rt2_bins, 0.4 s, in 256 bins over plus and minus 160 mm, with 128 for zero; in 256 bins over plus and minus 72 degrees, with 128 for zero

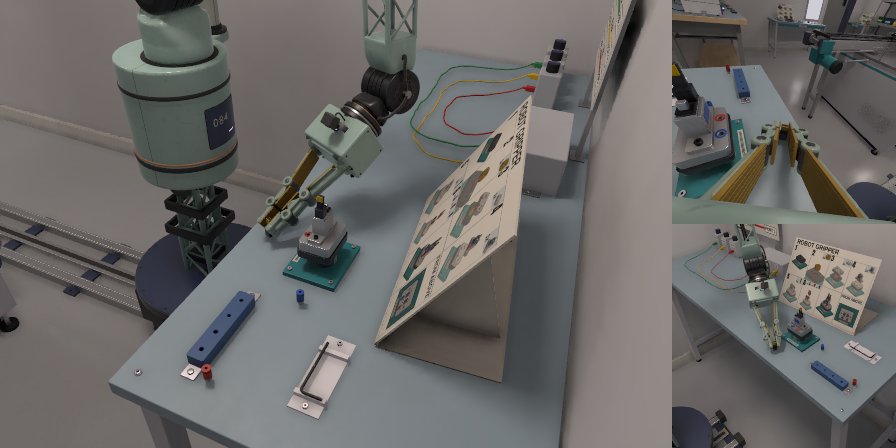R 521 -383 42, -38 -72 -58, -89 46 0, 15. Camera 928 -1038 629, -31 73 -61, 91 41 2

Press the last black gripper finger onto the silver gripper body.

0 151 131 176 128 128 140 242
